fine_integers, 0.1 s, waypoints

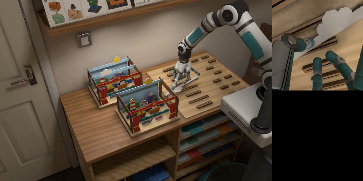R 597 135 66, 1 0 -100, 98 20 1, 31, tips 0 -23 147, 113 -37 129, 14 19 147, -14 19 147, -112 -36 129. Base. Camera -556 977 1213, 69 -31 -66, -44 -90 -3
59666,13539,6561,19877,24274,58,3050,0,-2309,14690,11310,-3672,12894,1369,1919,14658,-1372,1856,14689,-11246,-3649,12935,0,0,0

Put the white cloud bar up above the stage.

59668,13498,5524,19882,24272,60,3014,0,-2319,14690,11315,-3665,12910,1392,1949,14673,-1386,1860,14686,-11184,-3608,12953,37,18,-4
